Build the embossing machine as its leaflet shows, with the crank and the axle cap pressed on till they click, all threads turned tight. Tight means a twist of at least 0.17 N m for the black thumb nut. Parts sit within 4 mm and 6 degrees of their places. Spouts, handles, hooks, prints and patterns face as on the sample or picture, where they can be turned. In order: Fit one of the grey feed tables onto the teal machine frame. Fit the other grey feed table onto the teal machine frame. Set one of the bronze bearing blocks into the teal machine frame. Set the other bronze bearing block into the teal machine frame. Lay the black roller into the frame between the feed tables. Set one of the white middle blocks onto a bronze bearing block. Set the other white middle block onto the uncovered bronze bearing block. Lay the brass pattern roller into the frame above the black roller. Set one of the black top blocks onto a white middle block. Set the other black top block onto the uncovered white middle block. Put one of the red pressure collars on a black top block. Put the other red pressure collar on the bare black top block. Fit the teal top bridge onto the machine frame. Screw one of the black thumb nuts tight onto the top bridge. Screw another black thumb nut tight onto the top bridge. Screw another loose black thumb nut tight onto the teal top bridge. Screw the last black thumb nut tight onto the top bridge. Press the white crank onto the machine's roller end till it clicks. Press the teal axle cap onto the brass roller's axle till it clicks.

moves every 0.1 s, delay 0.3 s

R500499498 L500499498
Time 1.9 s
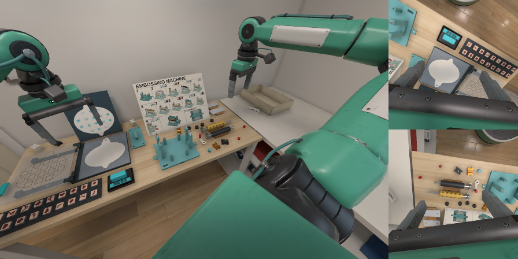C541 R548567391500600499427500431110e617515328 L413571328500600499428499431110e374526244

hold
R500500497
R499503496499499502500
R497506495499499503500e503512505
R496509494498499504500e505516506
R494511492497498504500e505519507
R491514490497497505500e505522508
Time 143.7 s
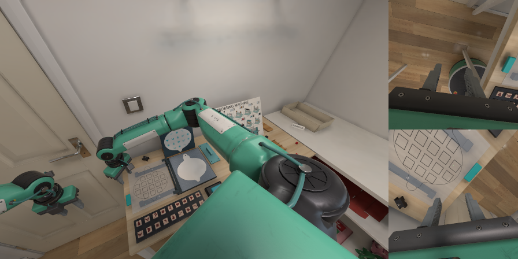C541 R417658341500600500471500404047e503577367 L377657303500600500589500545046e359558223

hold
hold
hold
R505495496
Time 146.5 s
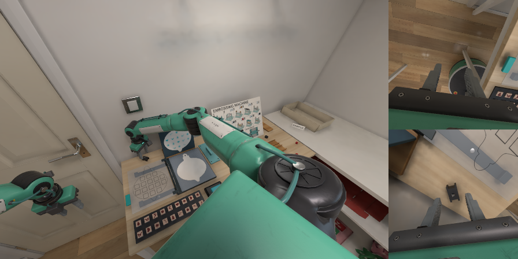C541 R422676391502600500466500406047e504587365 L377657303500600500589500545046e359558222

hold
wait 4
R501503498500498500473
R501508498500496501500e492504496
R501513498500496501500
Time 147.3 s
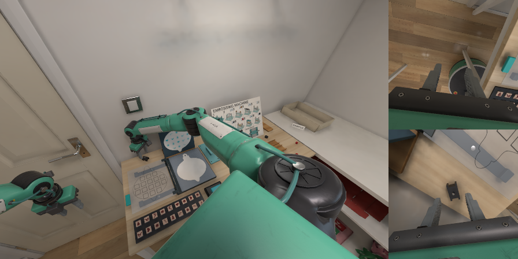C541 R421676391502600500467500406047e503587364 L377657303500600500589500545046e358558222

R501513500500497500500
R501511499500498500500
R501507499
hold
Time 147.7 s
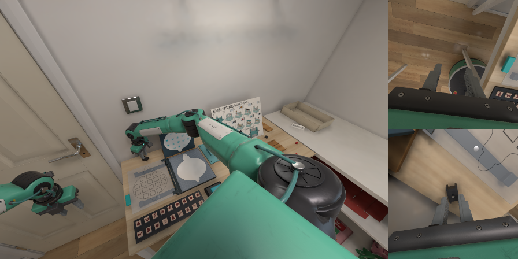C541 R421682391501600500472500404020e502589363 L377657303500600500589500545046e358558222

hold
R501498499500500500480
hold
hold
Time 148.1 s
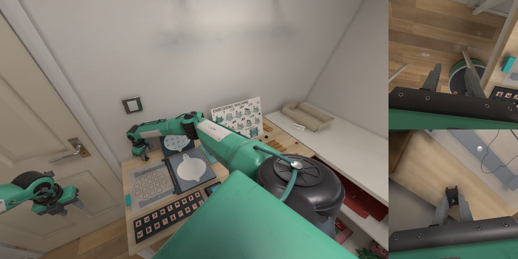C541 R421683391501600500472500404020e502590362 L377657303500600500589500545046e358558222

hold
R501498498
R502493497
R504485496
R508473493
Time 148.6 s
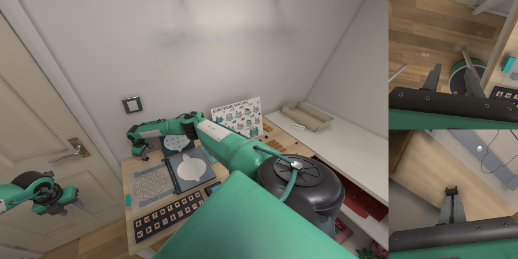C541 R421683391501600500472500404004e502590362 L377657303500600500589500545046e359558222

R511462490
R512453488e520473515
R514448487e521471514
R514446486e519471512
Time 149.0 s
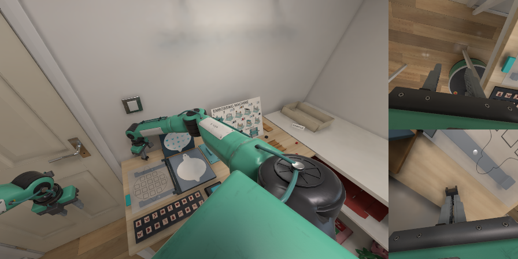C541 R424673388501600500472500404004e508584367 L377657303500600500589500545046e359558222

R514447486
R513447484500503500500
R512447482500507500500
R509451480500512499500
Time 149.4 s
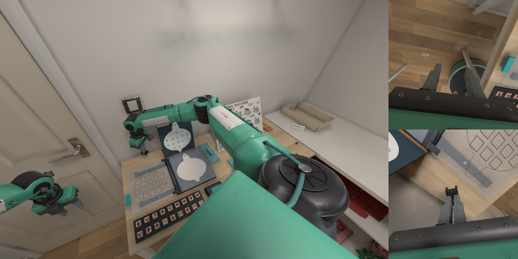C541 R428654384501600500472500404004e518572373 L377657303500600500589500545046e358558222

R507455478499516499500e504479502
R505461477499519500500e503479502
R504468478500519500500e501486501
R503476478500519500500e500492500
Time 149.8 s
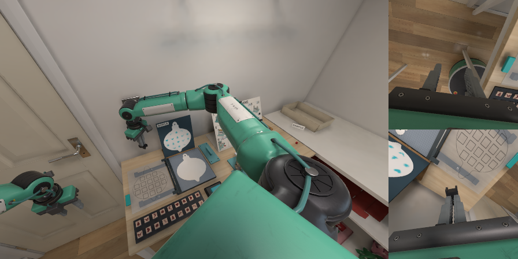C541 R432631375501600500457500410004e524562375 L377657303500600500589500545046e358558222

R503482478500519500500e499493500 Le500500503
R503495480500518500500e499499500
R503506482500516501500e498505500
R502520485499513501500e497509500
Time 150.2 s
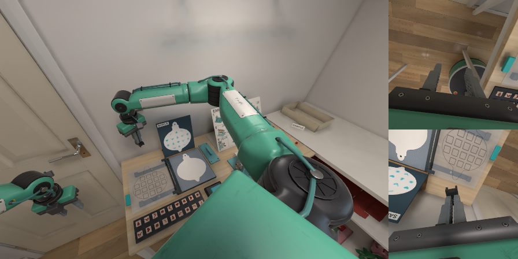C541 R433621368500600500436500423004e526558376 L377658303500600500589500545046e358558222

R502531489499510500500
R501541491500507500500
R501549492500506500500
R501550495500504500500
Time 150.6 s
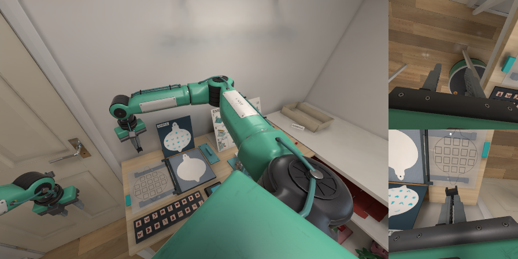C541 R434625361500600500421500439004e525560376 L377657303500600500589500545046e358558222

R501547497500502501500e492524496
R500537498e495516497
R501527499
R501516499
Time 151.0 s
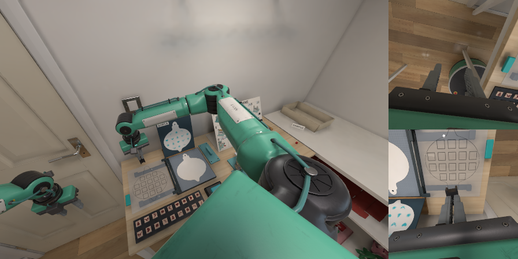C541 R434646358501600500417500445004e523570374 L377657303500600500589500545046e358558222

R501508499
R500502499
hold
hold
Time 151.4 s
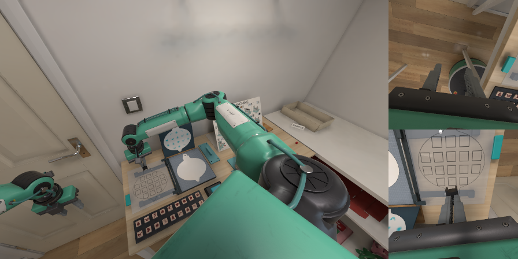C541 R434657358500600500417500445004e522574374 L377657303500600500589500545046e358558222

hold
R501497499 L501497499
R501491499e497494499 L501491499e501493503
R501483500e497485499 L501483499e501485503
R501476500e497478499 L501476499e501479503
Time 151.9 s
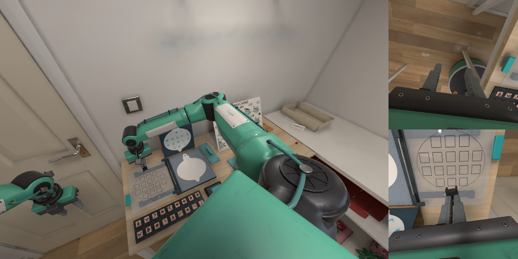C541 R434657358500600500417500445004e522574374 L377657303500600500589500545046e358558222

R501472499e497477500 L501473499e500477502
R501474499e498480500 L500474499e500480501
R501480499e497484499 L500480499e501484502
R500481499e497483499 L501480499e501483502
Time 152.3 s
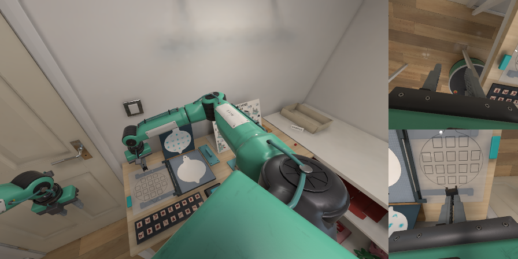C541 R434657358500600500417500445004e522573374 L377657303500600500589500545046e358556222

R500481499e496482499 L501481500e501483503
R501480499e497482499 L501480499e501483502
R501482498e497483499 L501482499e501483503
R501487499e496485498 L501487499e501487504
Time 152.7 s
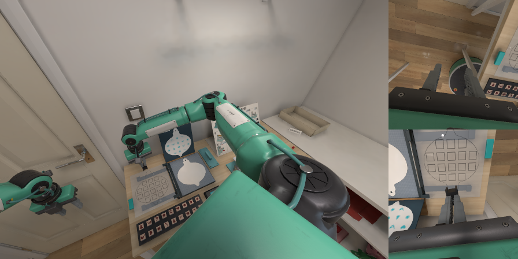C541 R434655358500600500417500445004e522573374 L377655303500600500589500545046e358557222

Re496495498
hold
hold
hold
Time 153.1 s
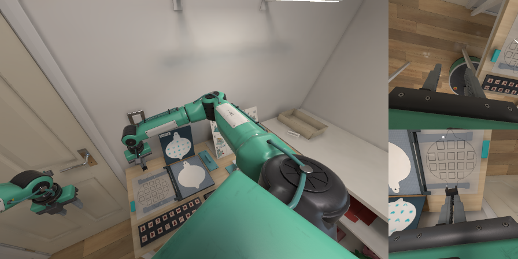C541 R434658358500600500417500445004e522575374 L377658303500600500589500545046e358558222

hold
B500499500
R501498499 B498495500
B496488500
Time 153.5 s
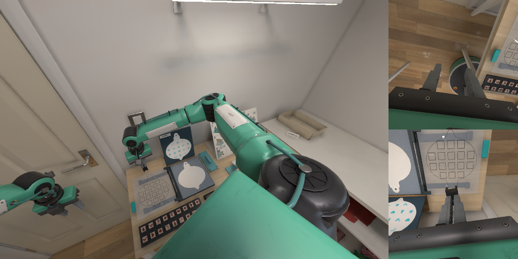C541 R434658358500600500417500445004e522575373 L377658303500600500589500545046e359558222

B493481500
B491473500
B489466500
B487460500
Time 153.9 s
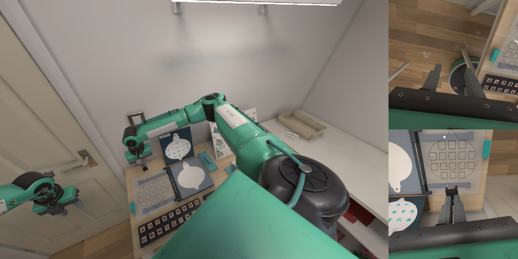C541 R435658358500600500417500445004e525575375 L378658303500600500589500545046e361558223

B485455500
B483449500
B481445500
B480441500
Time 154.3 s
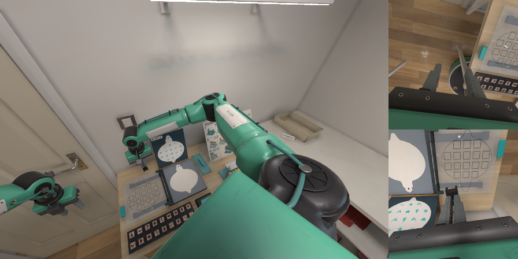C541 R435658358500600500417500445004e523575374 L377658303500600500589500545046e359558222

B479437499
B478433499
B477432500
B476431500
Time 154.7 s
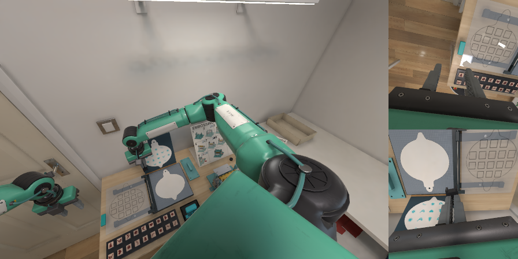C541 R435658358500600500417500445004e523575374 L377658303500600500589500545046e359558223

B476430500
B476430500
B477431500
B477433499
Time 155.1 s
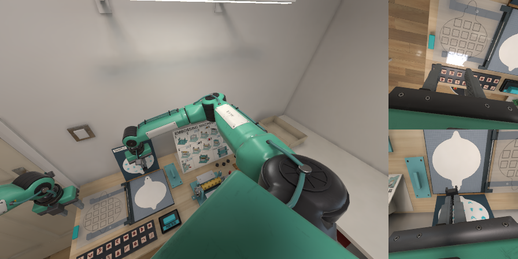C541 R434658358500600500417500445004e526575375 L377658303500600500589500545046e362558224

B478436499
B479438500
B481443500
B482446500
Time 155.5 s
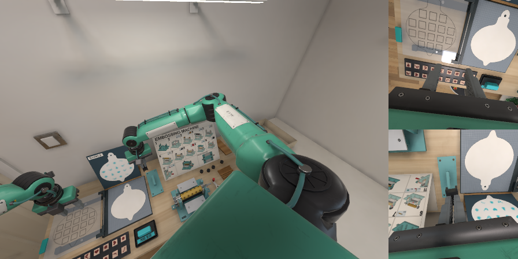C541 R434658358500600500417500445004e522575373 L377658303500600500589500545046e358558222

B484452500
B486458500
B488464499
B490470500
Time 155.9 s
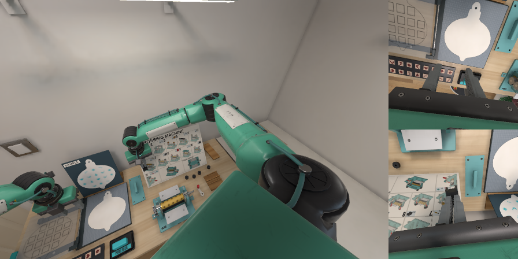C541 R434658358500600500417500445004e524575374 L377658303500600500589500545046e360558223

B492477500
B495485500
B497492500
hold
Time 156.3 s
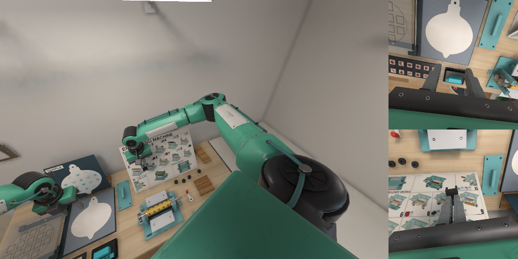C541 R434658358500600500417499445004e522575374 L377658303500600500589500545046e359558222

hold
hold
hold
hold
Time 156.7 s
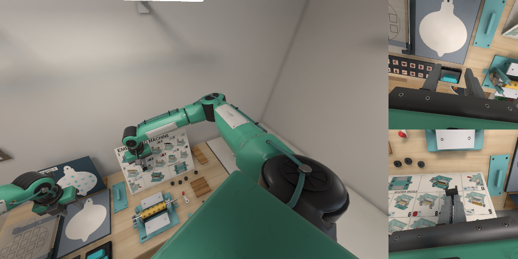C541 R434658358500600500417500445004e522575373 L377658303500600500589500545046e358558222

R502494499
R501489497
R500489490500501500500
R500493481
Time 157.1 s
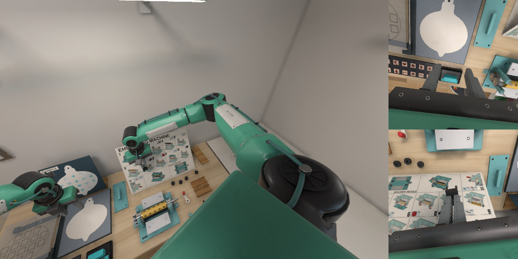C541 R434657358500600500417500445004e522575374 L377658303500600500589500545046e358558222

R501501468500502500500
R501507457500504500500
R501512449500505499500e480511493
R501514446500504499500e476512491
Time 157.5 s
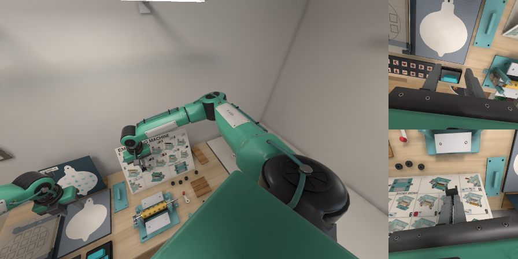C541 R434654353500600500416500446004e521574373 L377658303500600500589500545046e358558222

R501515445499504500500e477514490
R501515446499504500500
R501516450500504500500
R501516456500504500500
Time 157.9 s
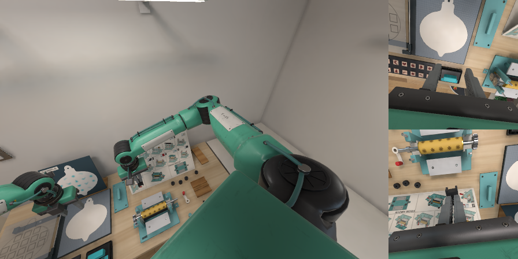C541 R434660332501600500413501451004e513579370 L377658303500600500589500545046e358558222

R501517467499503500500
R501516480
R501513491
R501508497
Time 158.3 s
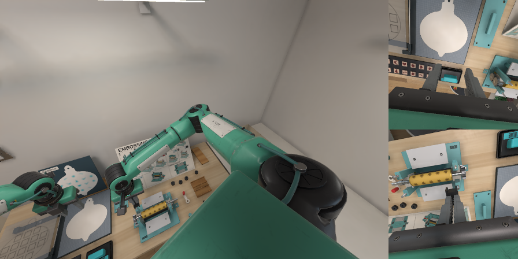C541 R434668311501600500410501457004e505587365 L377658303500600500589500545046e359558223

hold
hold
hold
hold
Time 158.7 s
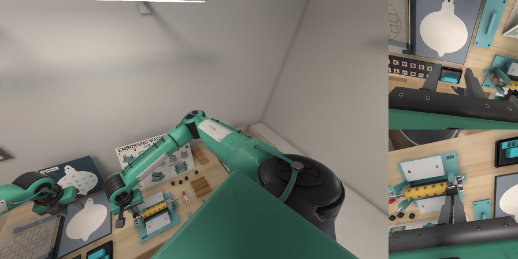C541 R434672309501600499410501457004e504590364 L377658303500600500589500545046e359558222

R501504500501501500500
R501509500e497503498
R501512500500501500500e498504498
R501511500500501500500
R501509500500501500500
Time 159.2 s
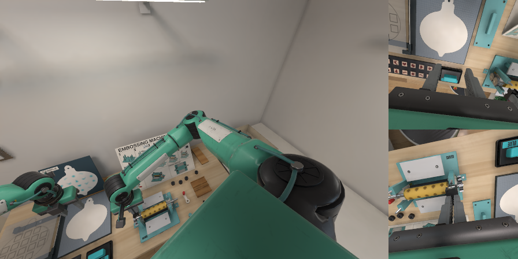C541 R434674309501600500409501458004e503591363 L377658303500600500589500545046e359558222

R501507499
R501506499
R501505499
hold
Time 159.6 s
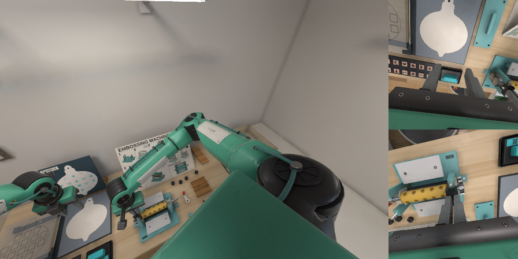C541 R434678309501600500409501459004e503593362 L377658303500600500589500545046e359558222

hold
hold
R501503500
R501507500
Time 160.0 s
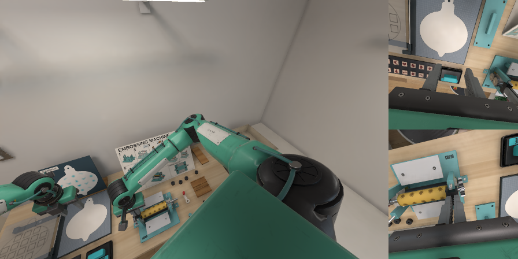C541 R434680309501600500409501459004e503593362 L377658303500600500589500545046e359558222

R501511499
R501513499
R501510499
R501506500
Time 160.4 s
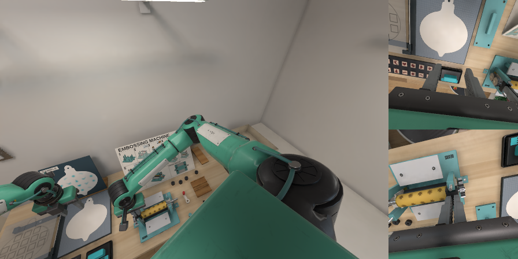C541 R434683309501600500409501459004e503595361 L377658303500600500589500545046e359558222

hold
hold
hold
hold
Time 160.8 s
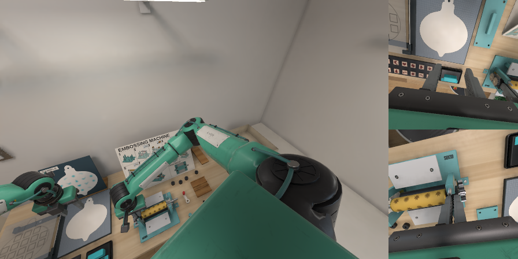C541 R434686309501600500409501459004e503597361 L377658303500600500589500545046e358558222

hold
R501500500
hold
hold
R501500500500500500513
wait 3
R502496500
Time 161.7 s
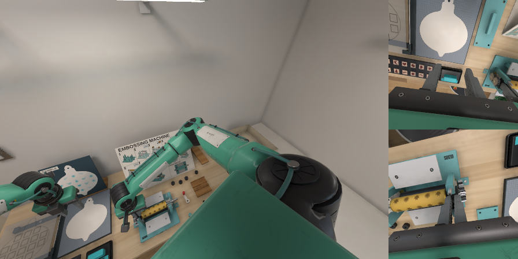C541 R434686309501600500409501459017e503597361 L377658303500600500589500545046e359558222

R502490500
R501480500e499488505
R501470499e499482507
R505467500500499500500
R511471501500497500500
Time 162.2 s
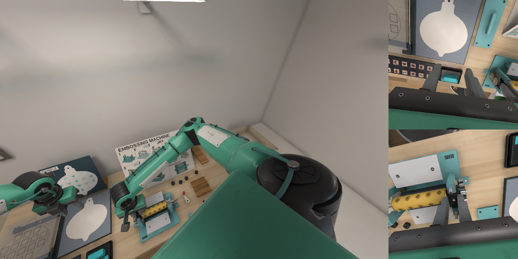C541 R435684309501600500409501459017e504595362 L377658303500600500589500545046e359558222

R522479504500492500500
R535487508500487500500
R546496512500484500500e536488516
R552502513500482500500e541489515
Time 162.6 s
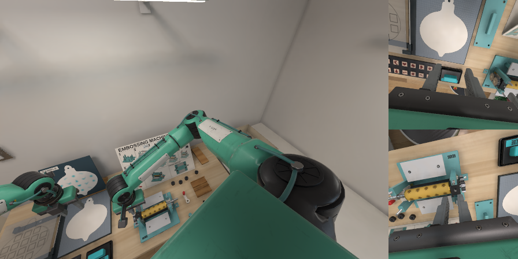C541 R439670310501600500411501454017e508588366 L377658303500600500589500545046e359558223

R554505513500480500530e544490513
R555506512500480499500e546491511
R553506512500481499500e545491508
R553506512500481500500e548489506
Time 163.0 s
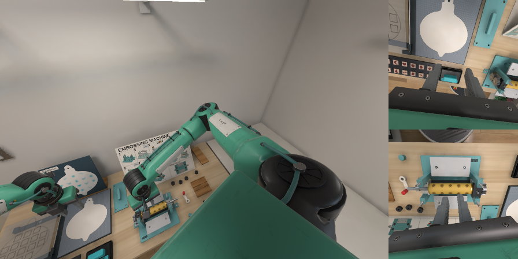C541 R459670316501600500426500432030e525583372 L377658303500600500589500545046e358558222

R553506512500480500500e550488504
R553507513500480500500e549488500
R554509513500481499500e551488498
R553511512500481499500e551491494
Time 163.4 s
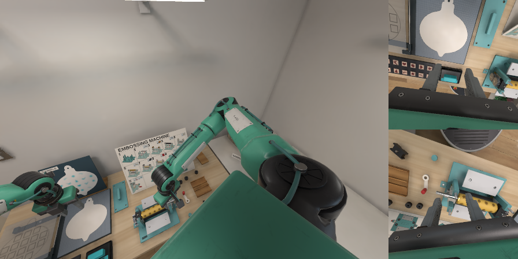C541 R479673320501600500445500416047e545579375 L377658303500600500589500545046e358558222

R551516511500481499500e554498490
R548522511501482500500e553505485
R543529511501484500500e543509484
R534535508500487500500e525511488
